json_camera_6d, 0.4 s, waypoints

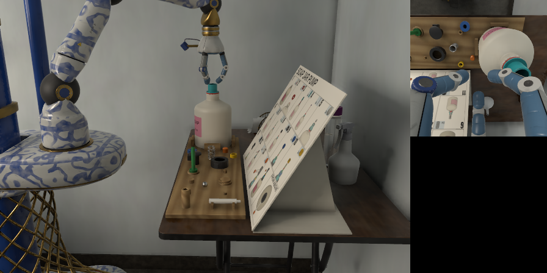R 21 -200 1359, 1 95 30, 54 -26 80, 31, tips 0 -24 146, 20 12 146, -21 12 147. Base. Camera 476, -1 -96 -29
{"arm": {"position": [0.021, -0.200, 1.359], "rotation": [-0.839, -0.152, 0.522, 0.544, -0.259, 0.798], "gripper": 0.031, "thumb": [0.000, -0.024, 0.146], "index": [0.020, 0.012, 0.146], "middle": [-0.021, 0.012, 0.147]}, "base": [0.000, 0.000, 0.000]}

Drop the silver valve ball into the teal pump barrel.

{"arm": {"position": [0.010, -0.095, 1.251], "rotation": [-0.839, -0.153, 0.523, 0.544, -0.255, 0.799], "gripper": 0.032, "thumb": [0.000, -0.023, 0.146], "index": [0.020, 0.011, 0.146], "middle": [-0.021, 0.012, 0.147]}, "base": [0.000, 0.000, 0.000]}
